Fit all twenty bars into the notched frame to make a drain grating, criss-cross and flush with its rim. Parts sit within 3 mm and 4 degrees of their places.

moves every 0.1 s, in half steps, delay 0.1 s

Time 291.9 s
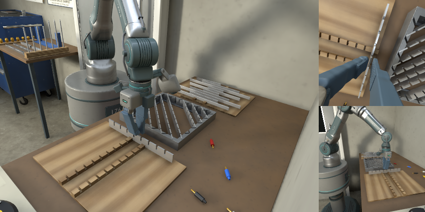C528 R492604389500600500562500578011e459483458

R500524502
R498524502
R498520502
R498512498
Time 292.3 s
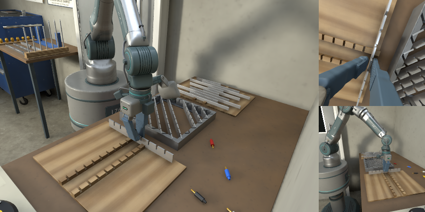C528 R492610389500600500562500578011e460485455

R498504498
hold
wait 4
R500498504
hold
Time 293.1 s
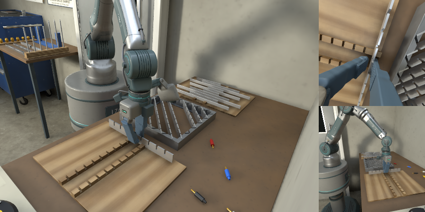C528 R492611388500600500562500578011e461486454

R500496504
hold
hold
R500498502500500500489
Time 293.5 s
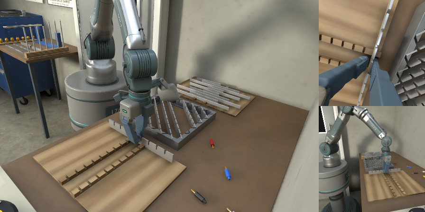C528 R492611388500600500562500578011e461485454

hold
hold
hold
hold
hold
